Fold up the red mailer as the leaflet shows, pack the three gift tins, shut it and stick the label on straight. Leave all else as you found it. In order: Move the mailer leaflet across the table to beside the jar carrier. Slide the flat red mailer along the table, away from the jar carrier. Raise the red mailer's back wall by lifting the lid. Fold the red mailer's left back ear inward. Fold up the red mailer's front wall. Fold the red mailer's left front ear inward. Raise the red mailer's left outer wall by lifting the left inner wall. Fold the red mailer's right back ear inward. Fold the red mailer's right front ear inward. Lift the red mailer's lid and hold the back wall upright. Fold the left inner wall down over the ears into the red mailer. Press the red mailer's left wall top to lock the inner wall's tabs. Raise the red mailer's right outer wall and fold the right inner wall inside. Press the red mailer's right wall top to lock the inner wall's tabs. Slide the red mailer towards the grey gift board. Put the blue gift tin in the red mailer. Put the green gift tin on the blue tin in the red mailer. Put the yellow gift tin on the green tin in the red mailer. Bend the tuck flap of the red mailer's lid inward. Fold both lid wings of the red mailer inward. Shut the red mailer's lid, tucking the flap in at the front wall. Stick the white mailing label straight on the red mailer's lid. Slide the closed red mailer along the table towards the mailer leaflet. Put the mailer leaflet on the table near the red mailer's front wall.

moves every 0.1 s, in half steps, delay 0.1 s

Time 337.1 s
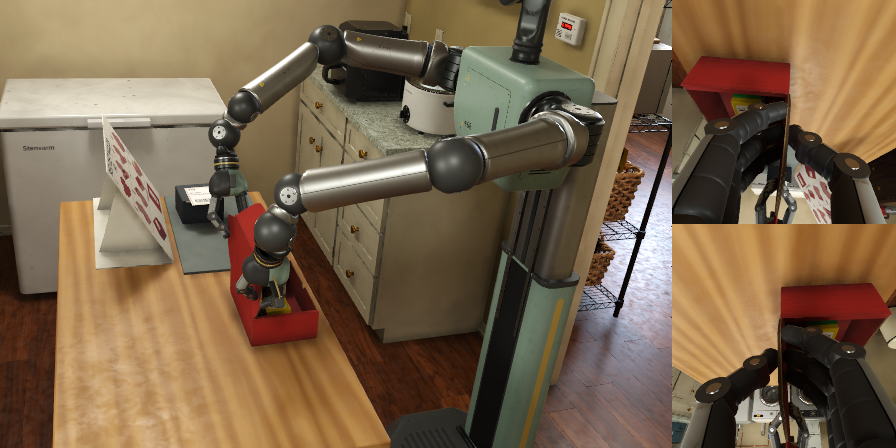C527 R453702634514587453594504534000t500489645i523506646m500506646r477506646e505603707 L478701565486587547405502468000t500509644i523495646m500495647r477494646e563611537

hold
Ri500486493m500488494
R504498502500504500500e498516499 L504498500499498502500
R514500504500526500500e501526538 L510500502498482506500
R524500506500552500500 L517502507496462509500
R531498505498562499500 L523500512499450508500
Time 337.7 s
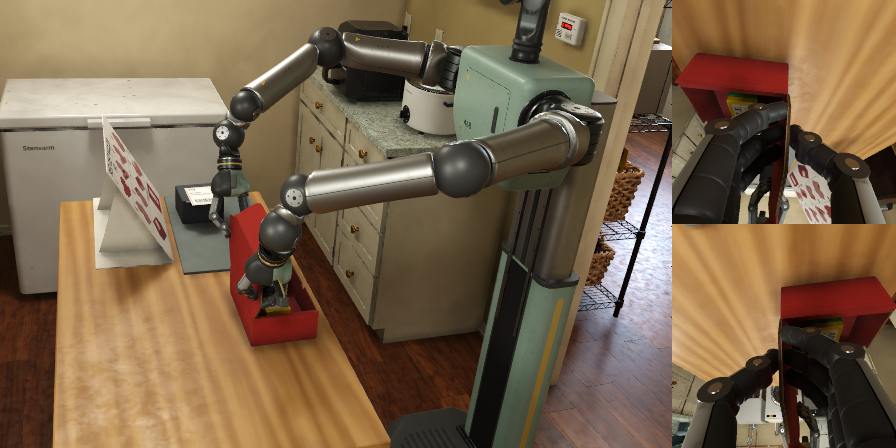C527 R454702634508587452598503522000t500491644i523505646m500506646r477506645e505605711 L478701565480588544409499459000t500509644i523495646m500495646r477493646e565611534

R532496501498564499500 L524498515501444503500
R528496495499564497500i500487494r500487494 L519498517502444501500
R526498491499564497500 L515498520502442501500e528512481
R525498487498564499500 L515498522502442501500e513508490
R526496485498564499500e496506485 L514498523502442501500
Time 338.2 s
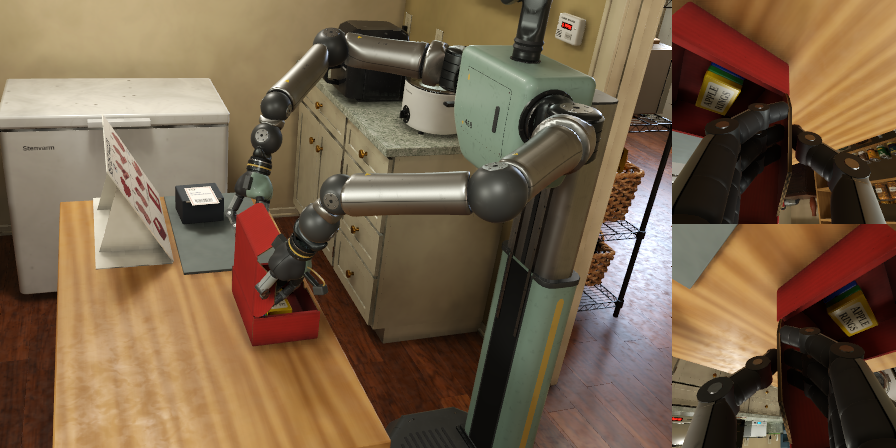C527 R461702634480587455593502462000t500491644i523505646m500506646r477507646e508609727 L483702569459587527441498419000t500509644i523496646m500495646r477493646e579616522

R525498483499564497500 L510498526502444501500
R523496477501564498500 L508496527502444501500
R522500475501564498500 L505500528503444499500
R518498473501564498500 L501498527501444498500
R515498471501564498500e488506401 L499498528500442500500
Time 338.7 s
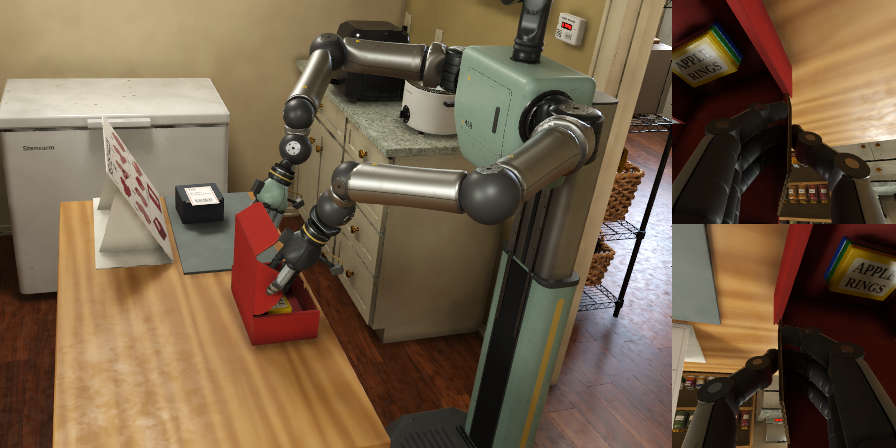C527 R466702630459587473554500416000t500491644i523505646m500506646r477506645e506611719 L485702574451587504491500400000t500509644i523496646m500495646r477493646e577618523

R512498472501560498500e494504397 L498496530500442500500
R511498481501536498500 L495496531500444500500
R510498491501512503500 L494496528499448502500
R514504502496500514500r500490495 L505502524495468511500
R521512507492496523500 L518510519490492524500
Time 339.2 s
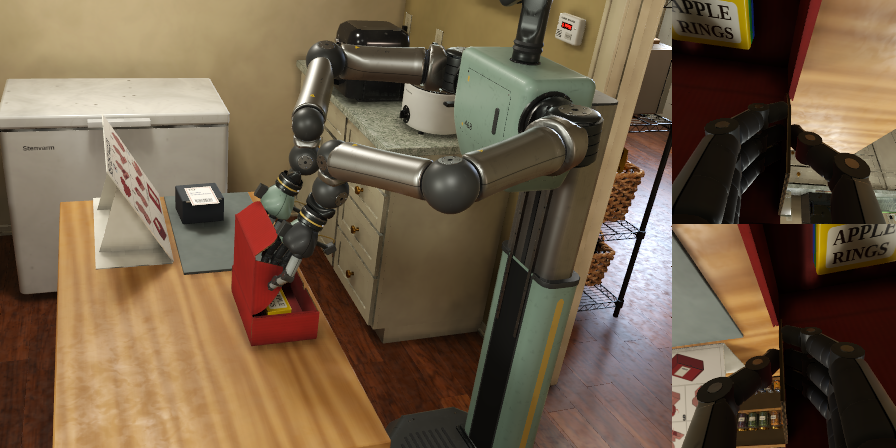C527 R467702626451586489522500402000t500491644i523506646m500505646r477505645e505612702 L484702579454586480541501409000t500509644i523495646m500495646r477494646e563620537

R527516507492496529500 L527514514489504530500e513518490
R529516504491494531500 L526514509489506530500e514516489
R527520503491494531500 L525518509487506529500
R523524503491496531500 L521520511487504529500
R522526505491496531500 L519522511486504531500
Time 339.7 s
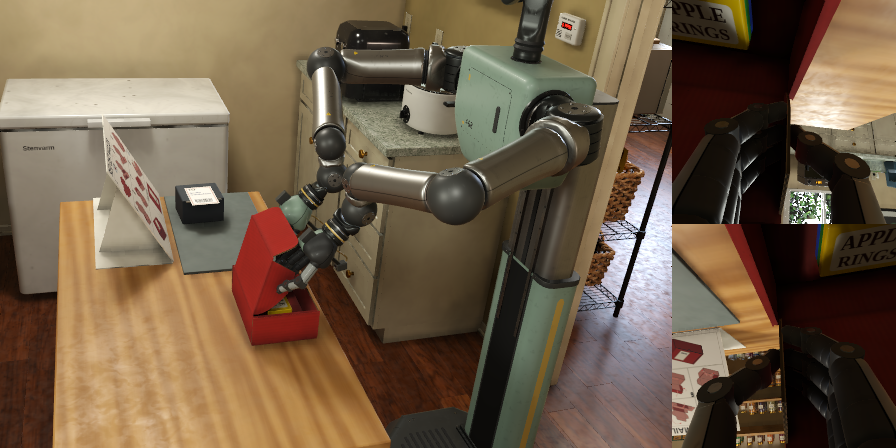C527 R472706628430569480525498403000t500491644i523506646m500505646r477505645e505617706 L489706581433569473540502408000t500509644i523495646m500495646r477494646e565625536

R522526505493494532500 L519524511486506531500
R522526505493494532500 L519524511487506529500
R517526505494496530500 L517522507486504527500
R511516505496496520500 L511512505490504518500
L504502502
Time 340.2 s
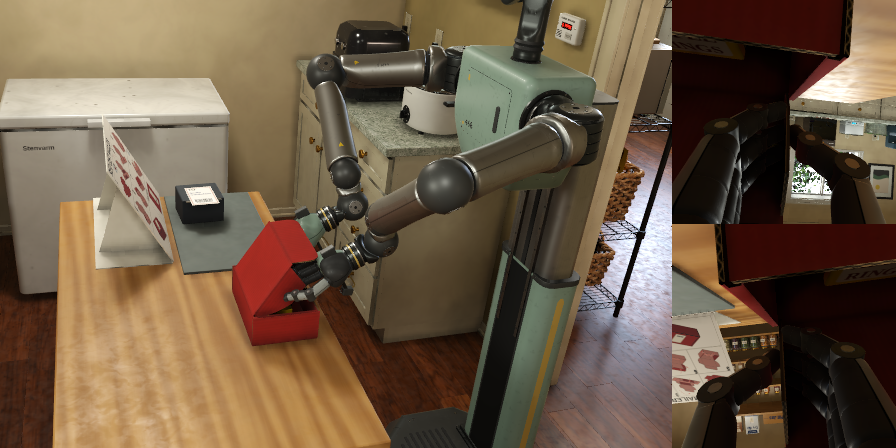C527 R476712629415545473529497404000t500491644i523506647m500505646r477505645e505620699 L493712583417545469536503407000t500509644i523495646m500495646r477495645e561622540

hold
hold
L503498503t500480490i500511495m500512495r500507497
L507498505t500493497i500504498m500504498r500502499
Ri500485493r500491496 L508496506498502499500t500501500i500499500m500499500r500499500
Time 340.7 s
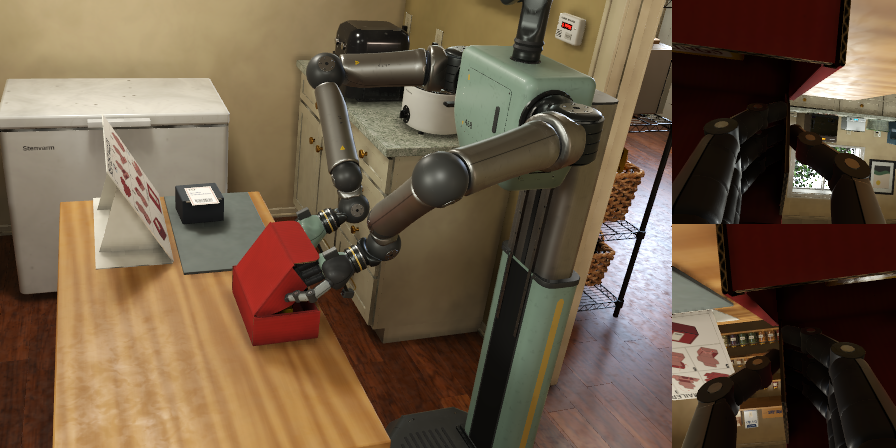C527 R476712629414543472529497404000t500491644i523506646m500506646r477505645e505618696 L494712583416544469536503407000t500510645i523495646m500495647r477494646e559621543

L512494507t500499500i500501500m500500499r500500499
L526486509496506500500t500499500i500500499m500500499r500500499
L540480513494508498500t500499499i500499500r500499500
L544480515498504488500t500500499i500497500m500497501r500497501
L541484516504502480500t500504498i500492500m500492501r500493501
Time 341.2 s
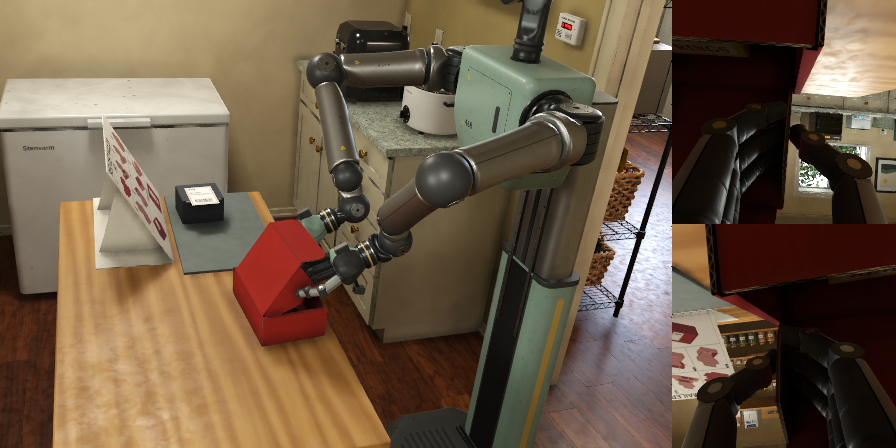C527 R477711629414543472530497405000t500491644i523505646m500506646r477506646e505618696 L500709585415545472532500405001t500513646i523493646m500494646r477494645e560620541

Rr500488495 L542486509508502477500t500509498i500489500m500488501r500489501
L554476486506512476500t500513498i500487500m500487500r500487501
L568462464505526474500t500513500i500487500m500487500r500487501e586446422
L557438459498542471500t500512501i500488500m500487500r500487500e586392422
L533422464489556469500t500507501i500491500e590384439
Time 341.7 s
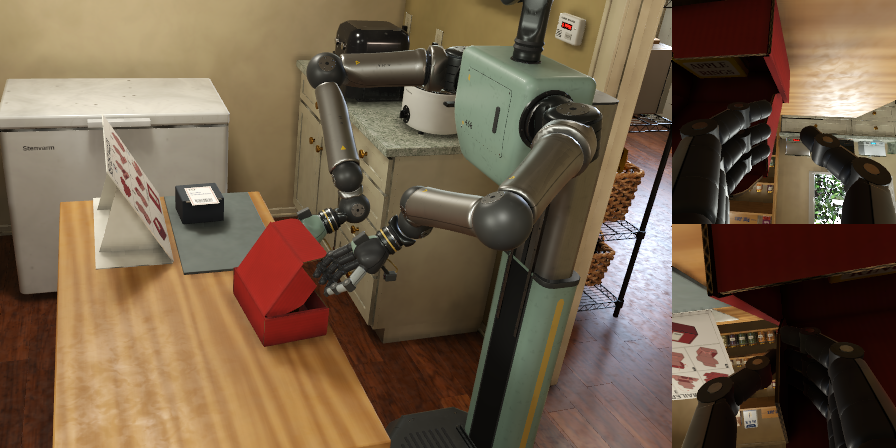C527 R477711629414543472530497405000t500491644i523505646m500506646r477506646e505618696 L515702582426565485519498402030t500526644i523478646m500478647r477478647e583628521

L506418481485556463500t500503501e539386476
L488424497481548454500t500501500e476392516
L472430510477546447500
L458442526479556443500
L448458540483564443500
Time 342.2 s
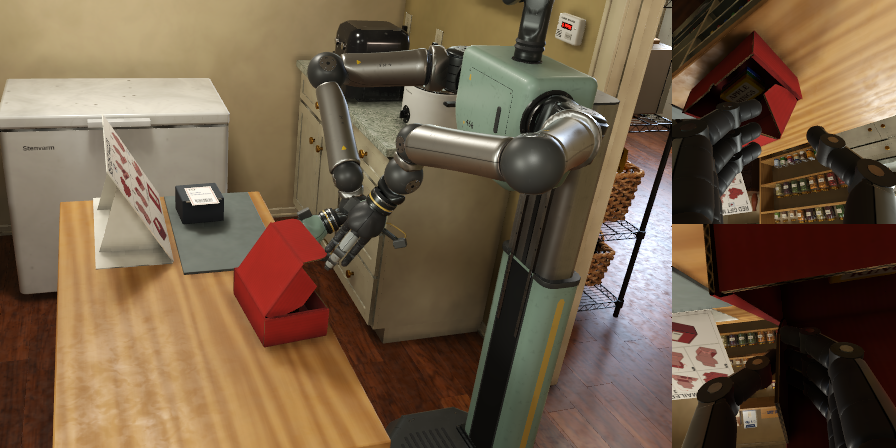C527 R477711629414543472530498405000t500491644i523505646m500506646r477506646e505618696 L515683579455589503467487407042t500531645i523471647m500471647r477471646e589600517

L437478554491568446500
L434494561495568452500
L437506564496562459500e391480636
L442510564495556467500
L440518568494550480500e417498660
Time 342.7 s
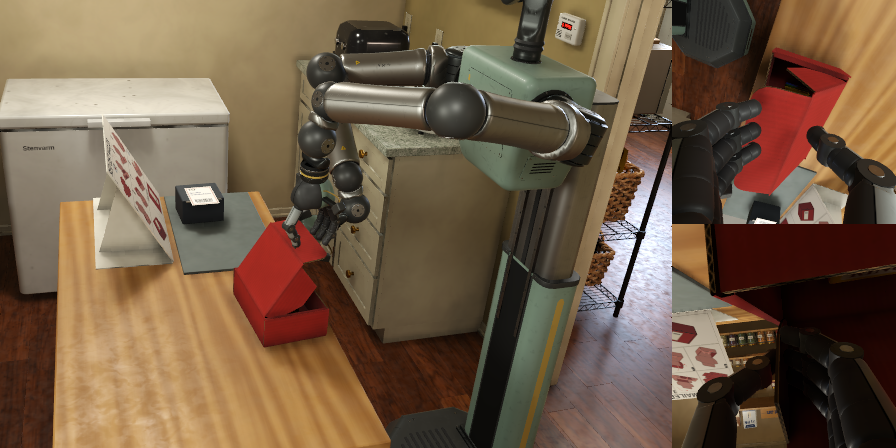C527 R477711629414543472530498405000t500491644i523505646m500506646r477506646e505618696 L500681594503599510418508444042t500531645i523471647m500471647r477471646e561589544

Rt500522487i500488494m500489495 L436530577492544492500e435512659
R503500503t500511495i500494498m500495498r500494498 L451534557496530494500
R507498505501504498500t500499500i500500501m500499500r500499500 L476532525503512484500
R511496505i500501500m500501500r500501500 L495520502506502485500
R514494504t500501500i500500499m500499500r500499500
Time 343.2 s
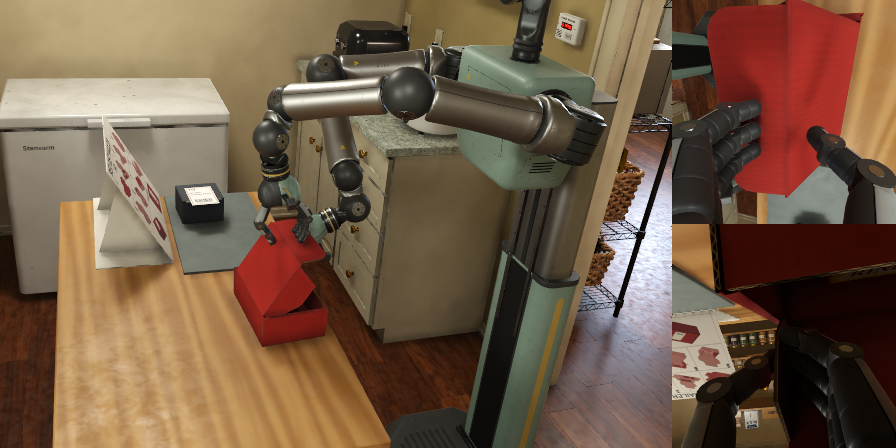C527 R477711630414544473528497404000t500488645i523505647m500506646r477508647e505619698 L488689608520598506407520469042t500531645i523471647m500471647r477471646e545594581

R524488506504498502500t500502499i500500499m500500499r500499499
R538480512504494502500t500501499i500501500m500500499r500499499
R546478515504494495500t500498499i500505501m500504500r500503499 Lm500501500
R545482513506498487500t500493499i500511501m500510501r500510500
R544484510507500479500t500488499i500514500m500513501r500514500
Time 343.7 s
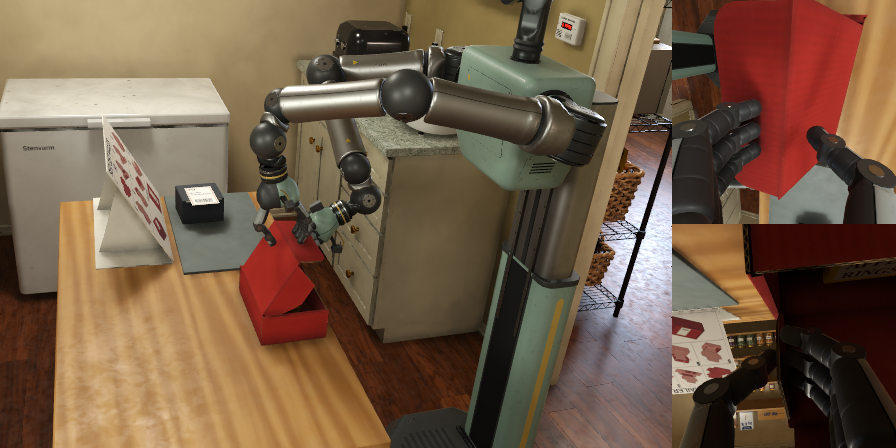C527 R485708633416547472532500405005t500486645i523507646m500508646r477509646e505621705 L488689607520598507407521469043t500531645i523471647m500470647r477471646e544595583

R535484526505492469500t500502499i500498499m500499500r500500501e532554621 Lm500502499
R529484550498480454500t500511498i500493499m500493499r500492500e525462629
R525486552490472452500t500519495i500488498m500488498r500487498e532422636 L503500499
R514492543480472465500t500519493i500488497m500489497r500487496e554446641
R499498537475474478500i500493497e568480625 Lm500499500
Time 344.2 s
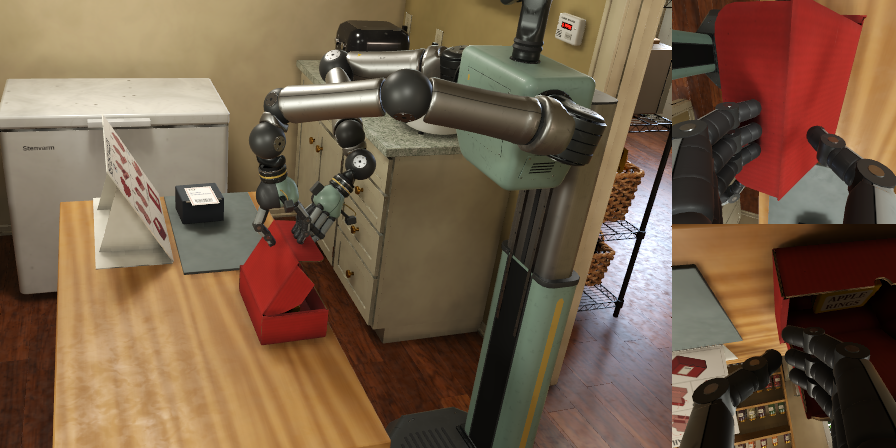C527 R494706643442572461543486411000t500492642i523506645m500507645r477509646e513625739 L488689608520598507407521469041t500531645i523471646m500472646r477471646e544596583

R492500534473474482500t500510495e569496602 L505500498500500500500m500499501
R486504527474474474500t500493504i500509503m500502501r500506503 Lr500500501
R475510513473474456500m500502501
R462516497476476439500r500507503 L503500497
R453522477483482429500
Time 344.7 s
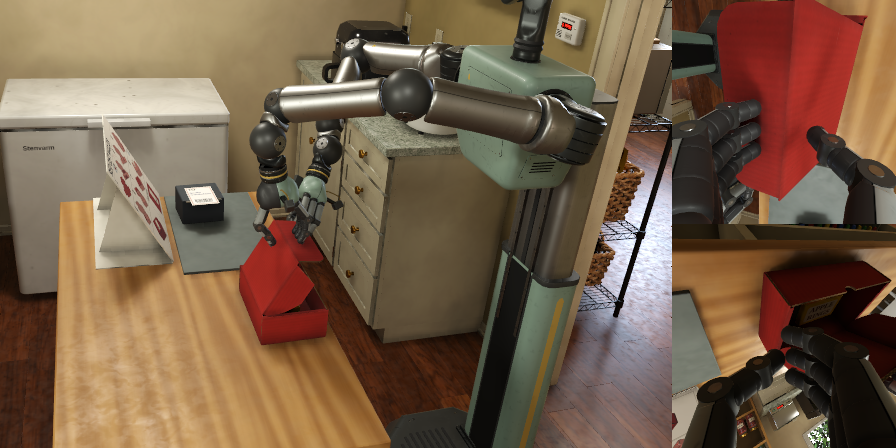C527 R491709650476571434551452429001t500491644i523508646m500509647r477508646e527622762 L488689608520598507407521469042t500531645i523471646m500471647r477471647e544596583

R451526457489488425500
R462536442495490432500
R476538444496492448500
R491522466497496472500 Lr500502499
hold
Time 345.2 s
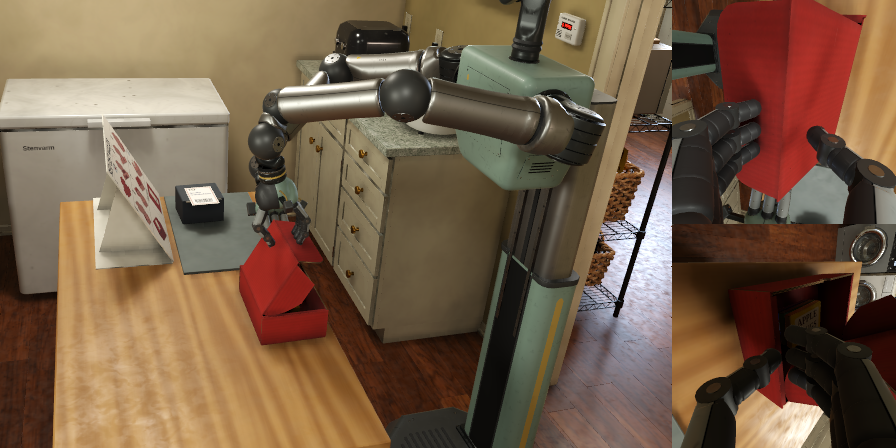C527 R481717638524565428521424439003t500489645i523510646m500509647r477510647e513628738 L487689607521598507407522469042t500531645i523471646m500471647r477470647e544596583

hold
Rm500501500
hold
Lm500501499
R501498494 L505502493
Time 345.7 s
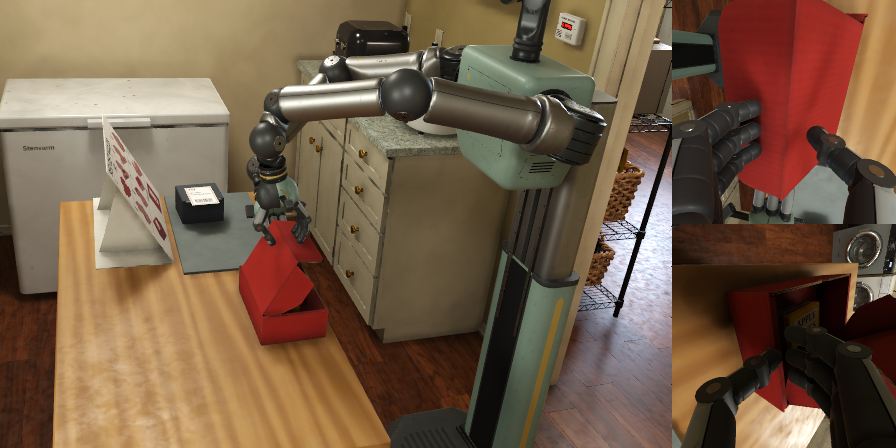C527 R481717638525564427520423439003t500488645i523510646m500509646r477510647e513629736 L488689608520598507407521469042t500531645i523471646m500470647r477471646e544596583

R501498494 L505502493
R502498494m500502500
hold
Rm500502501 L505500498
Lm500499501
R509498500 L510502498499500502500
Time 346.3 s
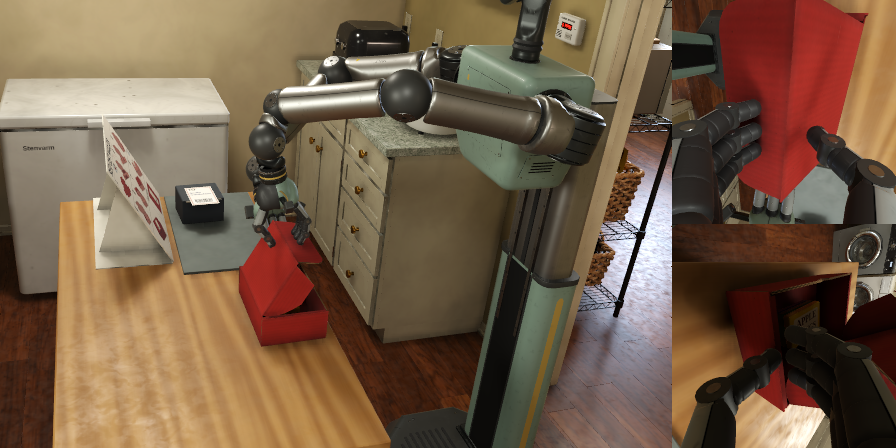C527 R481717637524564427520423439003t500488645i523510646m500510646r477510647e512629736 L488689607520598507407522469041t500531645i523471646m500472646r477471646e544596583

R523502501500498500500m500502501 L518502499498498506500r500500501
R530508502 L525500502495498511500
R520518500 L526500505494498515500
R510522498m500501500 L528506506493500521500
Rm500499499 L531522509490500533500r500499500
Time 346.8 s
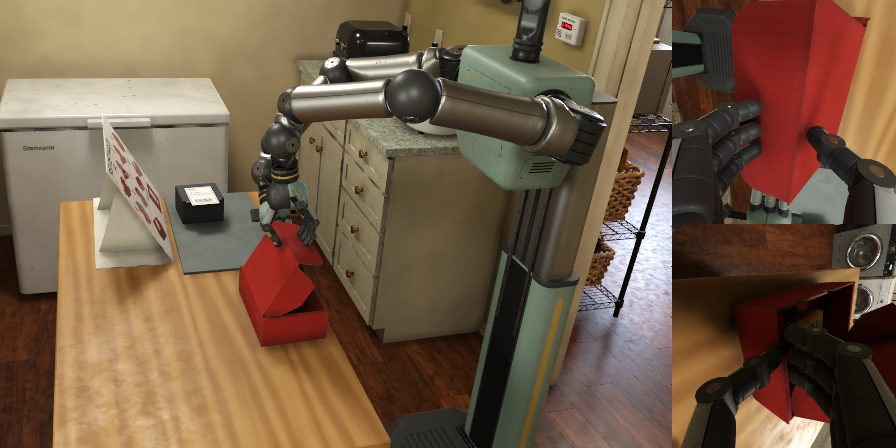C527 R485720638525564428521423439005t500488645i523510646m500511647r477510647e513630737 L492690608512599503406512467042t500531645i523471646m500471647r477472647e547593573

R501502498 L533534510486500542500
L525544509486500542500
L513548506489500535500
Ri500499500m500499500 L502548501494500519500
L499546497497500512500
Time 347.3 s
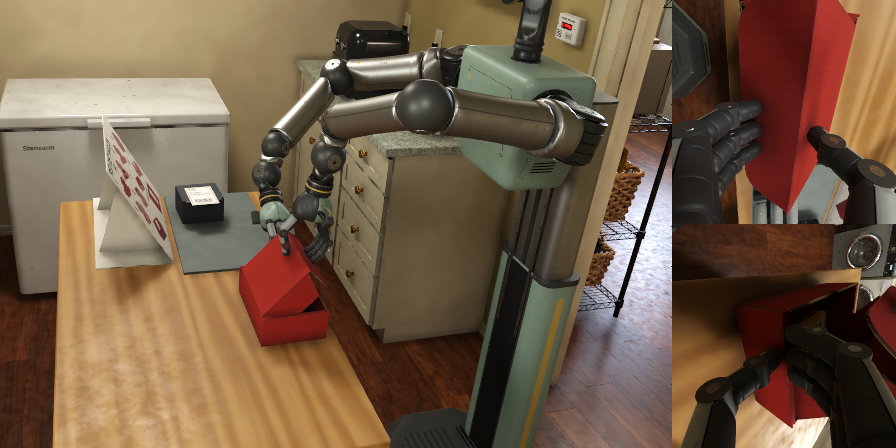C527 R485721638525564427521423439005t500488645i523510647m500511647r477510647e513631737 L497700610479597492408477468043t500531645i523471646m500470647r477470647e550594562

Rm500498500 L509546500492500523500t500499500
L518546504487500536500m500501499
L522548505485500539500i500501500m500502499r500501500
L520542504488500532500t500502500i500498500m500498499r500498500
L518524504499502502500t500507500i500493500m500494500r500494500
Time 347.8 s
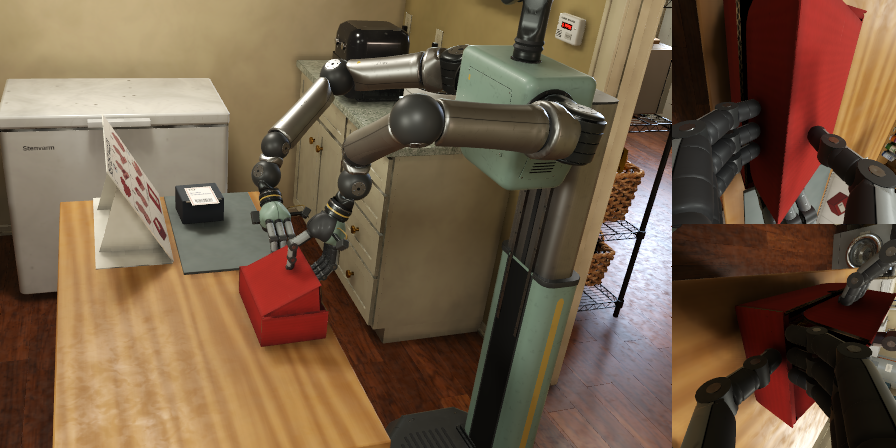C527 R485721638525564427521423439004t500488645i523510647m500510647r477510647e513631737 L500712611455588484417452471044t500532645i523470646m500470646r477470647e548602564

Rm500498499 L516506503509502475500t500507500i500492500m500493500r500492500
L511500500511500464500t500505500i500495500r500495500
L507500499511500464500m500498500r500498500
Rr500500499 L506506501511500465500
R501492503i500499499e495488496 L507512499511500470500t500498500
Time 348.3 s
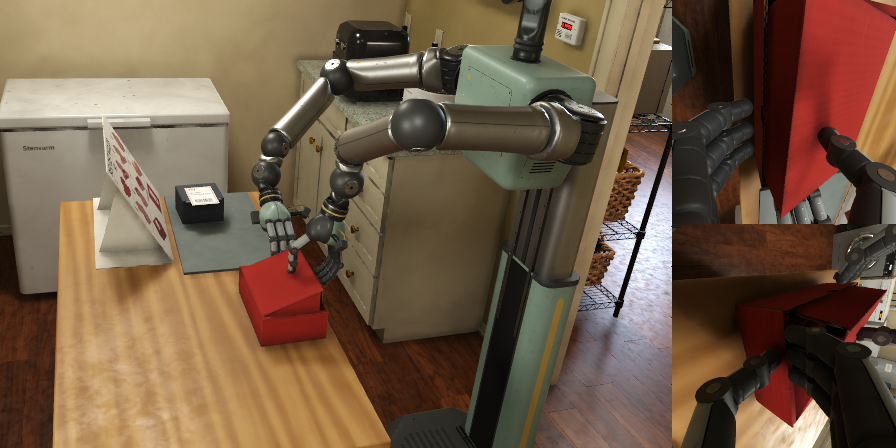C527 R485721638525564427521423439004t500488645i523510647m500510647r477510647e513631737 L503713612474596491409472468060t500541645i523464646m500464646r477464647e548603562

R497464523504500502500 L507516499510500472500t500497500
R491440546506500502500 L505518498509502475500t500496500
R489436565507500503500i500501500m500501500 L507518499505502483500
R490442572509498504500r500500501 L506518501503500488500t500496500
R490446572509498504500 L507518499
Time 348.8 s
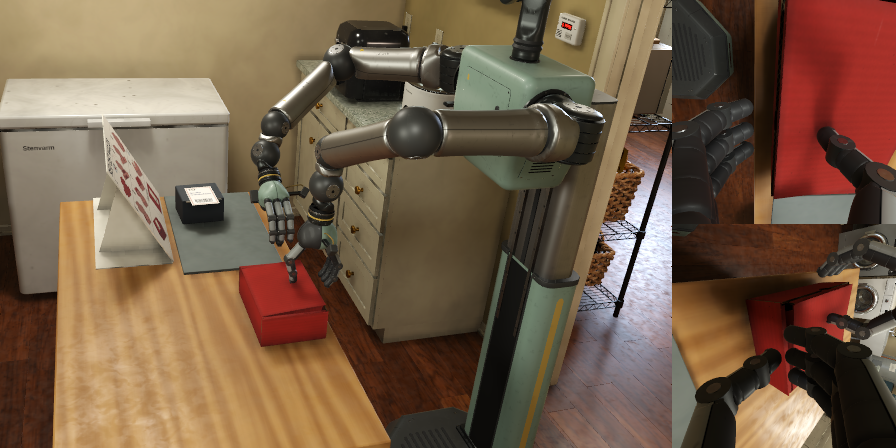C527 R482710649524568430522426436003t500488645i523509646m500509646r477510646e515623744 L504717612493600498406493467059t500540645i523464646m500464646r477464647e548607562

R491454561508500501500 L503516497t500495500
R496472535 L503512497
Lt500495500
hold
hold
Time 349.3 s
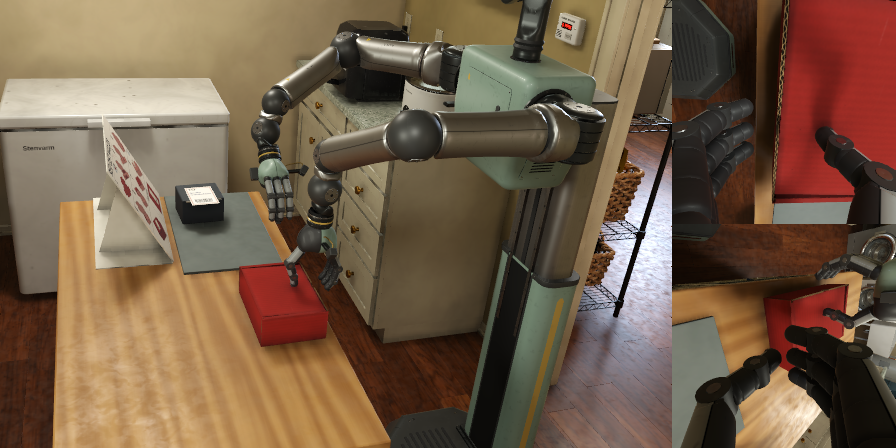C527 R481702660523571433523429433004t500488645i523510646m500510646r477510647e519616752 L504719612494600498406493467057t500539645i523464646m500464646r477464647e548609563

hold
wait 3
R502498501
Lt500495500
hold
hold
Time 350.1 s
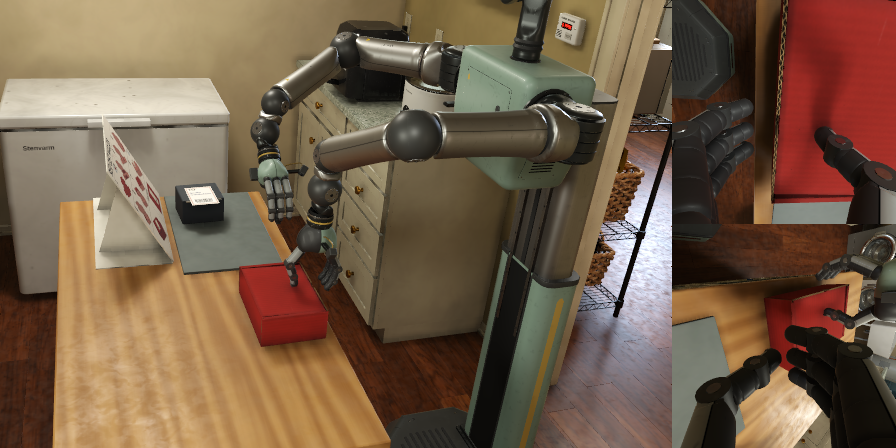C527 R480703660523571433523429433004t500488645i523510646m500510646r477510647e519616752 L504719612494600498406493467056t500538645i523464646m500464646r477464647e548609563

R518490510509496508500t500497500i500503500m500503500r500503499 L492468492510486491500t500496500i500502500m500502500r500503500
R532482522519492517500t500494500i500506500m500506500r500506499 L477434488521468487500t500494500i500506500m500506500r500506500
R538478528522490520500t500491500i500509500m500510500r500509500 L459432480531448485500t500493500i500509500m500509500r500509500
R541478526521492518500t500489500i500511500m500511500r500511500e514466517 L451454477538436482500t500490500i500511500m500511500r500511500
R539480526521492518500t500488500i500512500m500512500r500512500 L446468474541430481500t500495500i500504500m500504500r500504500
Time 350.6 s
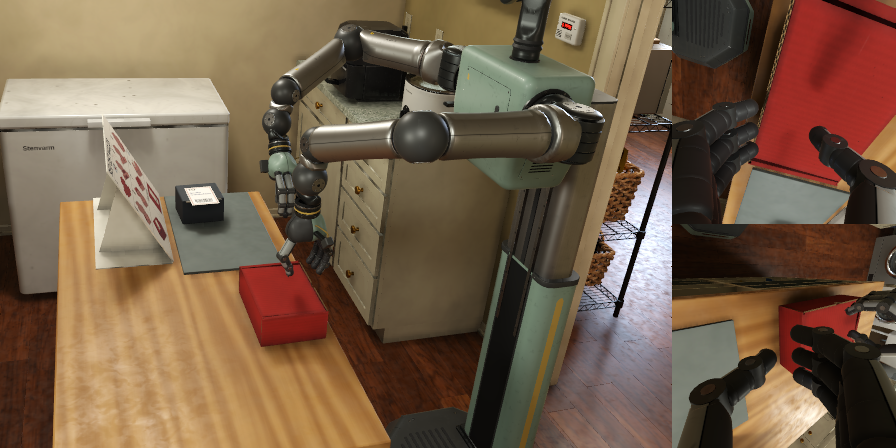C527 R486700665518581444534441427016t500482645i523516646m500517646r477516646e521611756 L498709610501599514419509442044t500532645i523470647m500470646r477470647e550607557

R537482525522490518500t500487500i500512500m500512500r500512500 L443472480541428481500t500492499i500503500m500503500r500504499
R536482527522490518500t500487500i500512500m500512500r500512500 L449476497540428483500t500499500r500502500
R536482527522492518500t500488500i500511500m500511500r500511500 L456480516542428483500t500496500i500505500m500504500r500505500
R539482526521492516500t500492500 L467484540542428483500m500504500e520558474
R542480525521492516500 L471488557540428483500i500504500m500504500e522562479
